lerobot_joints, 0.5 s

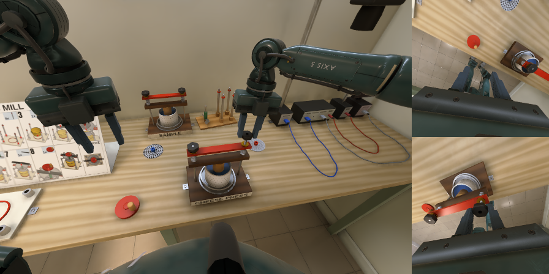R joints 100 25 -95 83 -71 92 -130, 481 -84 237, -16 8 -98, 12 -99 -10, 34. L joints 116 62 -90 125 -66 101 -85, 333 236 316, 0 0 -100, 50 -87 0, 47. Torso joints 491. Base. Head 5 42. Camera 113 7 546, 74 6 -67, 9 -100 0
{"right_j1.pos": 100.2, "right_j2.pos": 24.9, "right_j3.pos": -95.1, "right_j4.pos": 82.5, "right_j5.pos": -70.5, "right_j6.pos": 91.8, "right_j7.pos": -129.8, "right_grip.pos": 31, "left_j1.pos": 115.7, "left_j2.pos": 62.4, "left_j3.pos": -89.8, "left_j4.pos": 125.4, "left_j5.pos": -66.4, "left_j6.pos": 101.5, "left_j7.pos": -84.7, "left_grip.pos": 43, "t1.pos": 491.1, "forward.pos": 0.0, "left.pos": 0.0, "turn_left.pos": 0.0, "pan.pos": 4.9, "tilt.pos": 42.1}

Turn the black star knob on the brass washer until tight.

{"right_j1.pos": 99.0, "right_j2.pos": 25.2, "right_j3.pos": -95.4, "right_j4.pos": 83.0, "right_j5.pos": -71.3, "right_j6.pos": 90.5, "right_j7.pos": -130.0, "right_grip.pos": 27, "left_j1.pos": 115.7, "left_j2.pos": 62.4, "left_j3.pos": -89.8, "left_j4.pos": 125.4, "left_j5.pos": -66.4, "left_j6.pos": 101.5, "left_j7.pos": -84.7, "left_grip.pos": 43, "t1.pos": 491.1, "forward.pos": 0.0, "left.pos": -0.1, "turn_left.pos": 0.0, "pan.pos": 4.8, "tilt.pos": 42.1}
